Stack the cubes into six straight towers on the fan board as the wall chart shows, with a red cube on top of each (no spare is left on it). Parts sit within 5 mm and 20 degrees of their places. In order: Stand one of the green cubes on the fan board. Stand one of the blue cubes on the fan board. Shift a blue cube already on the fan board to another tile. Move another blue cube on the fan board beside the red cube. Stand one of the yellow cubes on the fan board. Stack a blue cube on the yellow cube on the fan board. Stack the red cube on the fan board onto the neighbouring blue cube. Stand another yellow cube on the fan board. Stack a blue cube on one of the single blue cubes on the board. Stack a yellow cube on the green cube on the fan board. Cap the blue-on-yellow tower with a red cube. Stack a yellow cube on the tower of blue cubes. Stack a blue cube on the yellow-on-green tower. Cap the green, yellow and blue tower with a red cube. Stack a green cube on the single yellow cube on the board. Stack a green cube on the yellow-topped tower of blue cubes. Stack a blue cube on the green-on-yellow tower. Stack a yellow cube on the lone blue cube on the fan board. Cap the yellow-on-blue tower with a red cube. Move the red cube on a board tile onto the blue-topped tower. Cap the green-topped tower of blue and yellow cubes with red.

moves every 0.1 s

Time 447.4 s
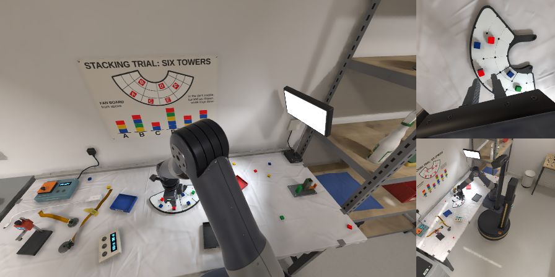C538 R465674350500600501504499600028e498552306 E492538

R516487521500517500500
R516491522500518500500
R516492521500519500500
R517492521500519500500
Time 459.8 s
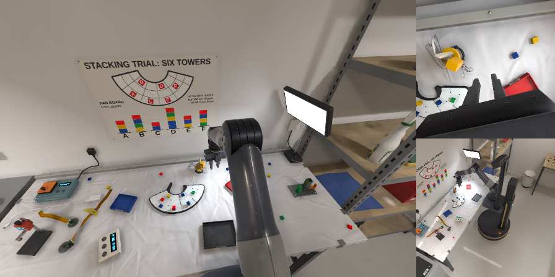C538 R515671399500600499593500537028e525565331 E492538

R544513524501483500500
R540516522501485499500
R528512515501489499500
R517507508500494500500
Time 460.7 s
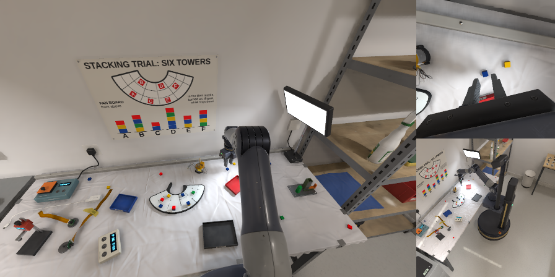C538 R533678410500600500581500558028e535576338 E492538

R500499499
R499499499
hold
hold
hold
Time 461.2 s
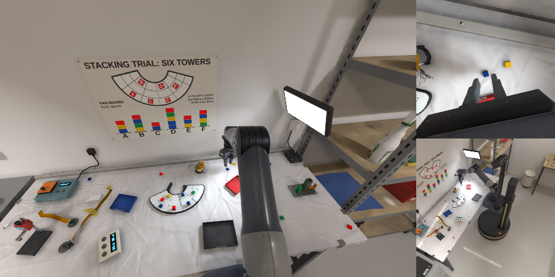C538 R533678410500600500581500558028e534575338 E492538

R501506498
R501513498
R501517498
R501517498
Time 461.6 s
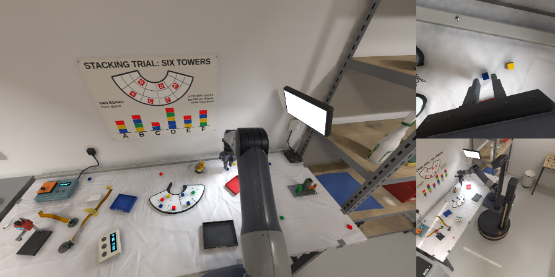C538 R533684409500600500581500558028e534578339 E492538

R501514499
R500509499
R500505499
R500502499
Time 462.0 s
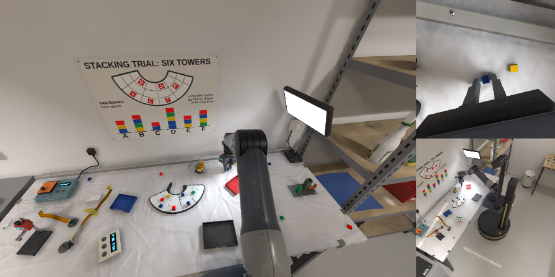C538 R533688409500600500581500558028e534580341 E492538

hold
hold
R500500500500500500472
hold
R501499499
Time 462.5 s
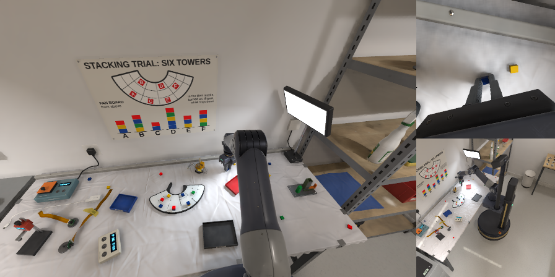C538 R533689409500600500581500558015e534581341 E492538

hold
hold
hold
R500493499
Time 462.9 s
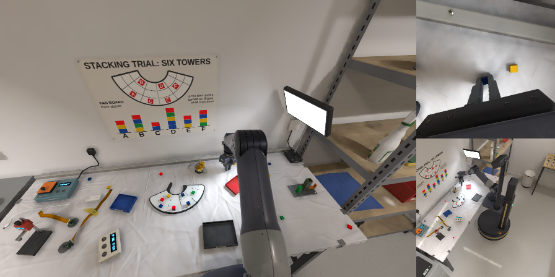C538 R533688409500600500581500558014e535581341 E492538

R498486498
R488479491
R477476483
R468479476
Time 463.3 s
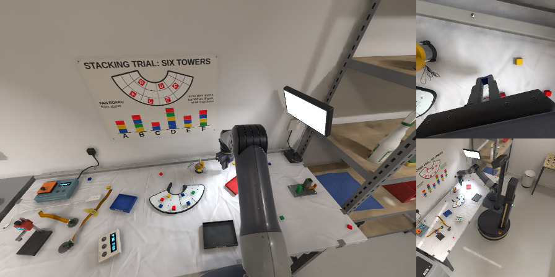C538 R526679404500600500581500558014e532573337 E492538

R462486472
R459490470500501500500
R457491469
R458492469
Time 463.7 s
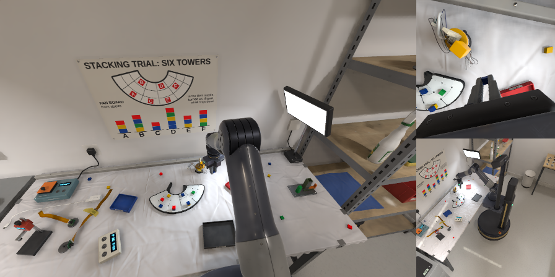C538 R508675392501600501582499558014e523564329 E492538

R459493469
R459494469500501501500
R458496468
R459497469
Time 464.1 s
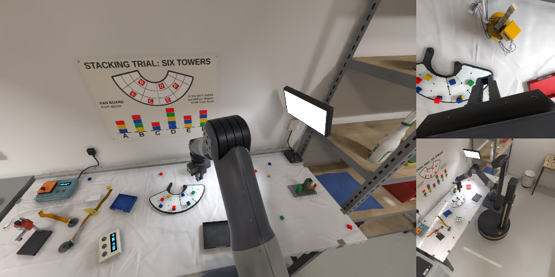C538 R489673378500600501582499557014e513558321 E492538

R459498469499501500500
R461500471
R465501474
R475501481
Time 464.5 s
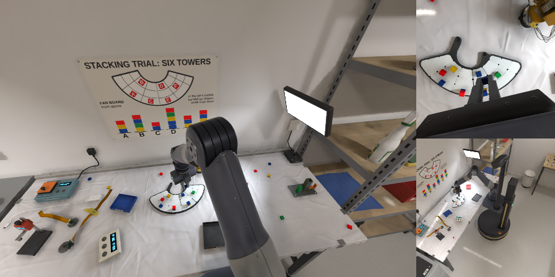C538 R473674367501600500583499556014e504556315 E492538

R486500488
R494500494
hold
hold
R501499500
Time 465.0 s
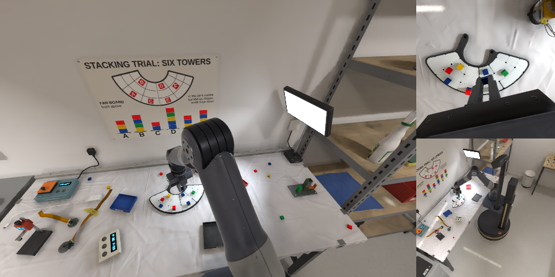C538 R471674365500600500583500556014e502556314 E492538

hold
hold
hold
R502499500
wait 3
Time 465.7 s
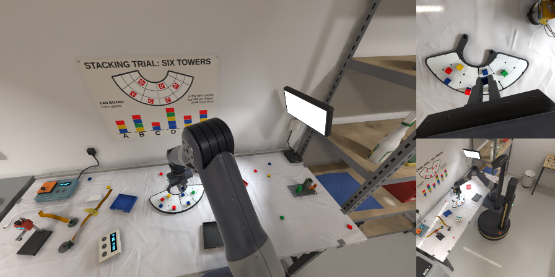C538 R471674365500600500583500556014e502556314 E492538

R501506499
R501513498
R501517498
R500518498
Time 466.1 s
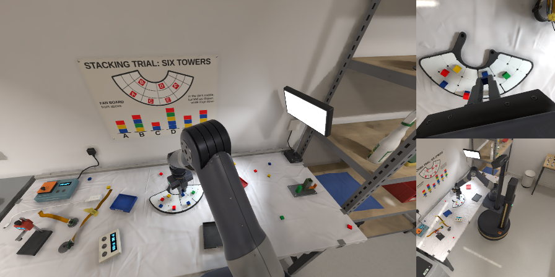C538 R471680364500600500583500556014e501558316 E492538

R501515498
R501509499
R501504500
R500502500
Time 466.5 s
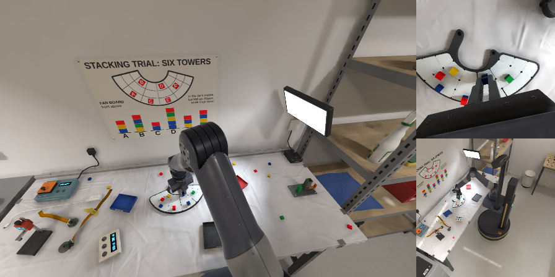C538 R471684364500600500583500556014e500561318 E492538

hold
R501500499500500500514
hold
hold
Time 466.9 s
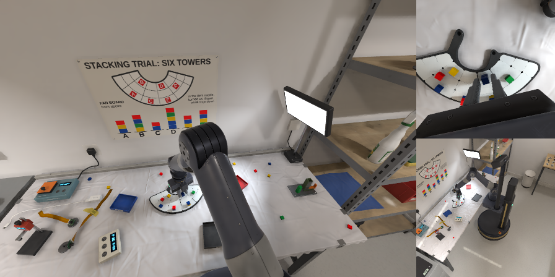C538 R471684364501600500583500556028e500561318 E492538

hold
hold
hold
R501493500
R503485500
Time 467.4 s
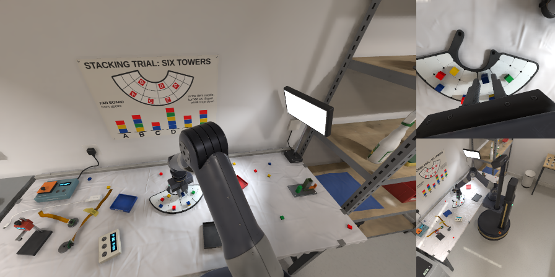C538 R471682364500600500583500556028e500561317 E492538

R513478503500499501500
R526477506500498501500
R539483510500497500500
R549491512500497500500
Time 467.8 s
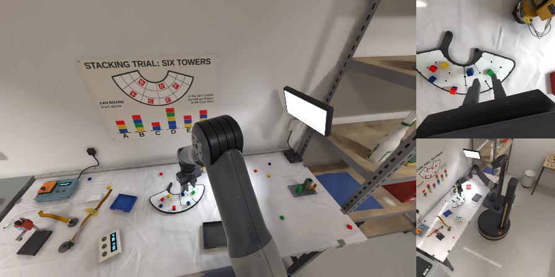C538 R484675368500600500581500559028e507555316 E492538

R553496514500496500500
R553497513501496499500
R552497513501496499500
R552497513500496500500
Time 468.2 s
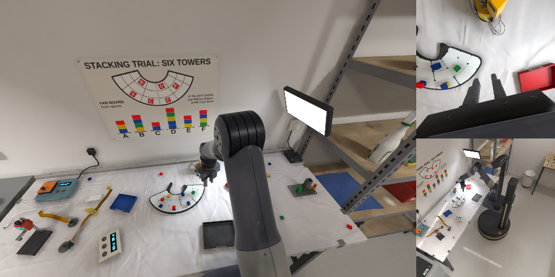C538 R506673374500600500577500564028e519553318 E492538

R553498514500496500500
R554499514500496499500
R553500513500497499500
R553500513500497499500
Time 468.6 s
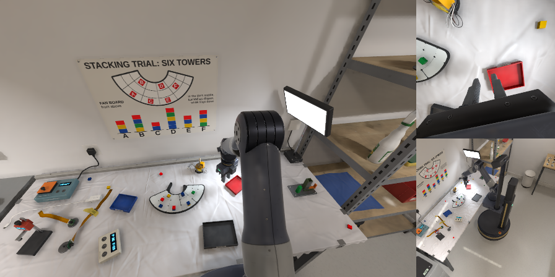C538 R529673380500600500574501568028e531554321 E492538

R553501514501496500500
R553501514501496500500
R552502513500496499500
R551503513500496499500
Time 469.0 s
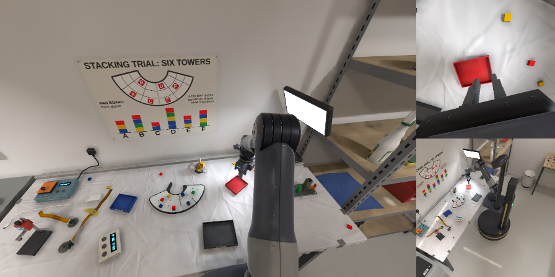C538 R552674386500600500569500572028e543557324 E492538

R552503513500496499500
R552504513501496500500
R552505513501496500500
R551505513500497499500
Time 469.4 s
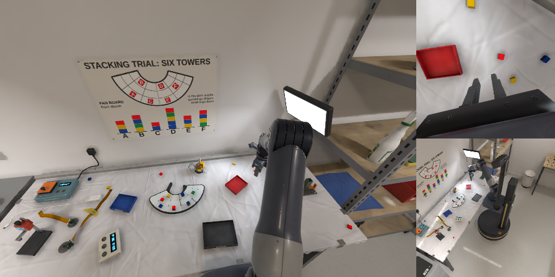C538 R574676392499600500565500576028e555564328 E492538

R549505512500497499500
R544505511500497500500
R532503508501497500500
R520502505
